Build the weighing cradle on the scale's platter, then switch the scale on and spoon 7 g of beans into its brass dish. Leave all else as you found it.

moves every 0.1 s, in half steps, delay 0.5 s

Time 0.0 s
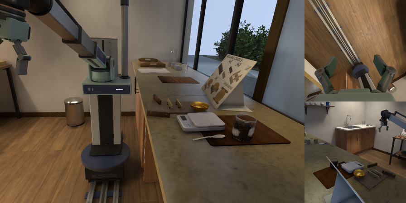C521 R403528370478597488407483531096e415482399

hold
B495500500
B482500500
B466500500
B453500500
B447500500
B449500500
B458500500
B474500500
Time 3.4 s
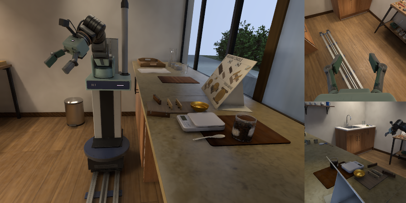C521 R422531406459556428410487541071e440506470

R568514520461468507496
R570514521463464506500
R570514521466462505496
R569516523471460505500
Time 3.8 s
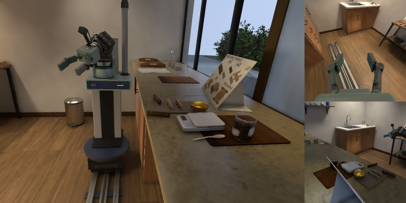C521 R433533409468532411405492531063e444519482

R569516523472458506496
R571518524477456506500
R571518524479454505496
R573520525484452505500
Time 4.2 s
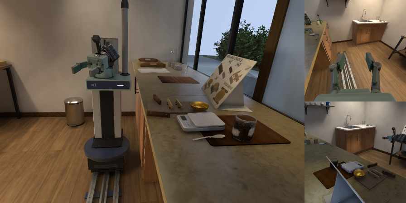C521 R443535412483514403402493517055e445531491

R573520525487450505496
R571520524491450505500
R571522524495450506496
R571524524498450508500
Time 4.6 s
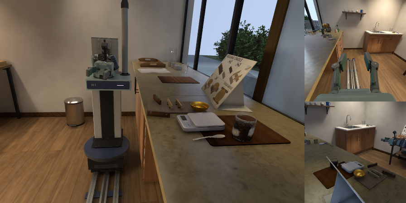C521 R454538416506500400401490494046e443540496

R571526524503450508497
R569524523506450510500
R566524524510450512500
R566524524512452512500
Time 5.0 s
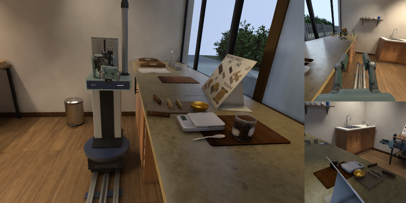C521 R466541420533494406406487468038e440545497

R564526523513452513500
R564526523517454515500
R562526524519456516500
R560524523520458519500
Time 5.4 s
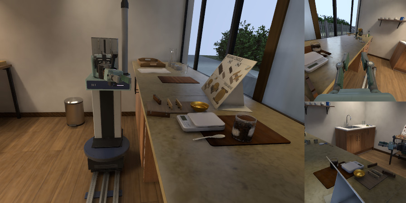C521 R477545424557498418419483444035e438547494

R559526525522458520500
R558528522525460521500
R556528521527462522500
R555528520528464525500
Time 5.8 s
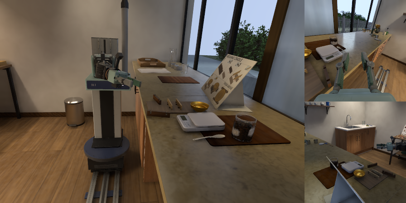C521 R488549427576510436438483424035e438545488

R552528521527466527500
R550532520529468528500
R547536521529470528500
R546538520529472528500
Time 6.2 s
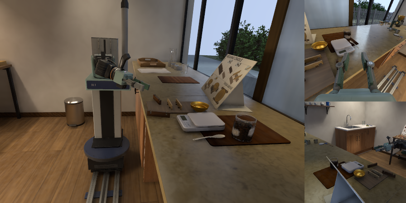C521 R497553431586526456458488410035e442540480

R540540518525476526500
R530536512521482521500
R521530508515488514500
R511518505509494509500
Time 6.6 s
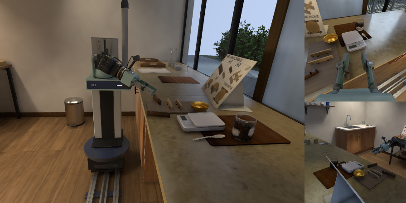C521 R506558435587544478476498403035e449536471

hold
hold
hold
hold
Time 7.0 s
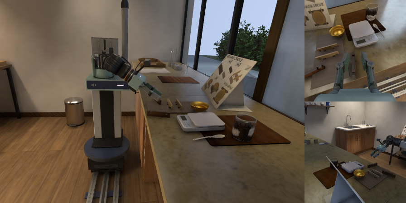C521 R511564437582556494487508401035e456535464

hold
R501500498
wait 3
R502506501
R502512501
R504526504503500499500
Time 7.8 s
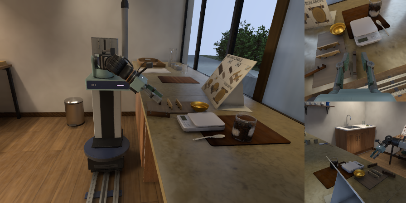C521 R512565437581558496488509401035e457535463

R505538507
R506550510504500497500
R506558510
R505558509
R503558508501500498500
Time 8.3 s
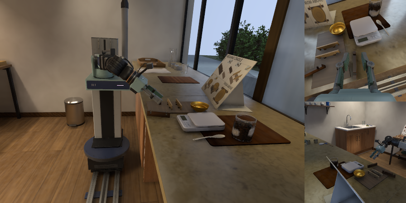C521 R512567437581558496488510401035e458536463

R501548507
R501540507
R500528504
R501516503
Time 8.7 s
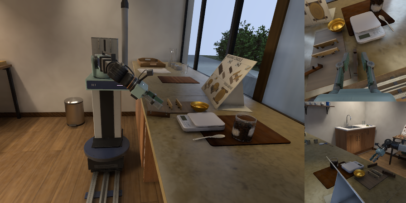C521 R513575439582557497488511401035e458544464

R500508500
hold
R500502500500500500465
hold
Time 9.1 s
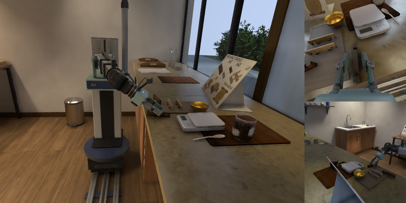C521 R513582440582556497488512401035e458551465

R500500500
hold
hold
hold
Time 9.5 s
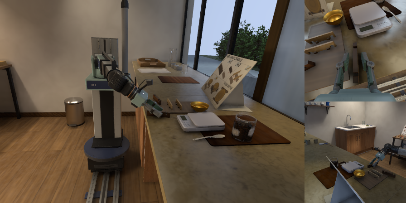C521 R513583440582557497488512401035e458551465

hold
R500494500
R500486500
R500470500
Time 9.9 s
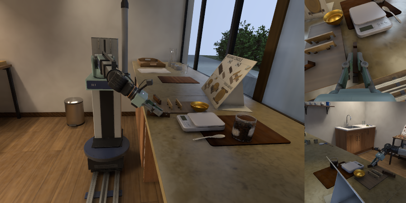C521 R513583440582556497488512401011e458551465

R500456500
R500452500
R500456500
R500472500
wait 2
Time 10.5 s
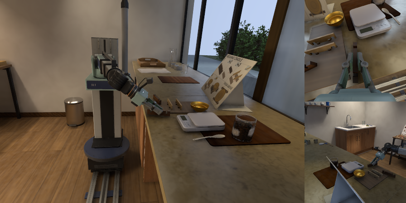C521 R513580440582557497488512401011e458548465

hold
hold
R503492499497502496500
R508484497495504493500
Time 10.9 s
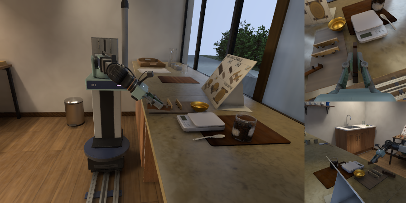C521 R513574440582557497488512401011e458543465

R516472495487508485500
R526464493481512479500
R537462489478518471500
R542464487476522468500
R547470486477526466500
R548474484477530466500
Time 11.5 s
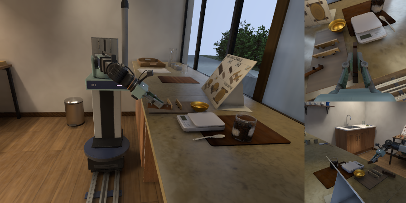C521 R514573440584555495487510401011e458543467

R551478483478532467500
R553482484482534469500
R554484482484538470500
R554486482486540473500
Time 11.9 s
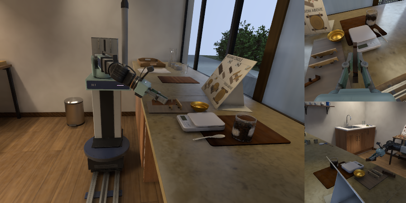C521 R520567438590540481479501402011e461546473

R556488481490544475500
R556490481493544479500
R560492483498546481500
R561496481503548486500
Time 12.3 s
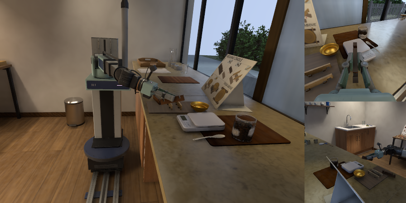C521 R528563435590520462462495408011e468552481

R561498481507548490500
R561498481510548494500
R561498481515548496500
R560502483521546499500
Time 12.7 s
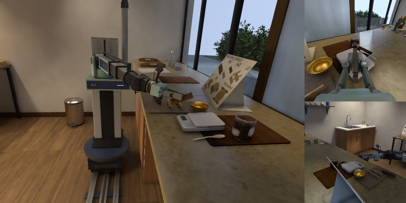C521 R538561432580506441441497420011e481557488

R559506485525544503500
R556510486528540507500
R555510485531538509500
R554512486535534511500
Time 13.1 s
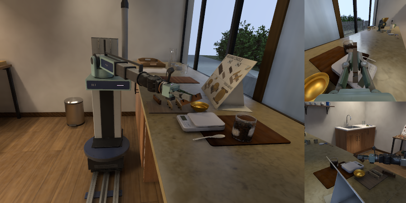C521 R547560429562504422422504438011e499557494

R554516486538532514500
R551518487539528515500
R548526488541524516500
R543532490539520515500
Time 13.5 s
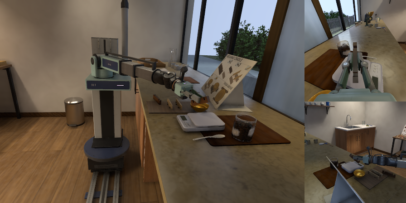C521 R557561426541516410409509460011e518551495

R537540494533516514500
R529546496526510511500
R517546497516506508500
R507540499
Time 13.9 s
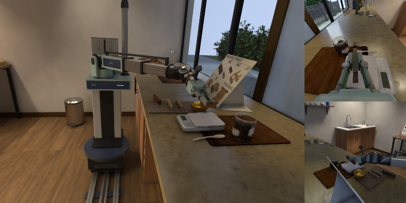C521 R565564424523537410403509478011e536543491

R503528499
R500516500
hold
hold
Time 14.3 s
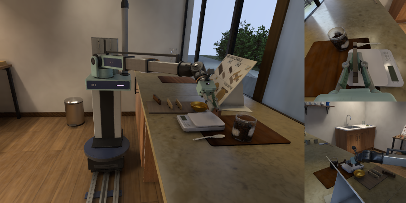C521 R571570422513554416401504488011e546541486

R500502500
hold
R500502500500500500500
hold
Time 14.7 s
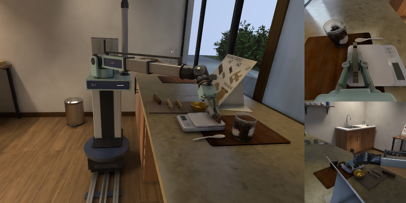C521 R572575422511556418401503489011e547544486

R500502500500500500515
hold
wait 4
R500496500
R500488500
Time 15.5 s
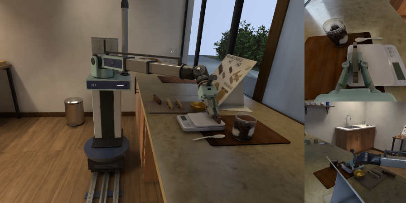C521 R572575422511556418401503489016e547544486

R496472503
R492456507
R479444521500498500500
R461440539
R441446560502494501503
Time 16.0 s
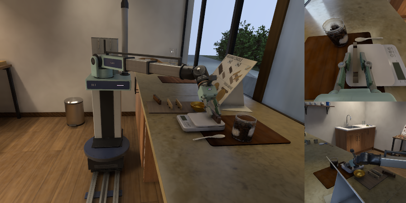C521 R572575422511556418401503489026e547544486

R424456581501494503500
R414470593499492502504
R408482600499492502500
R406490600499492502500
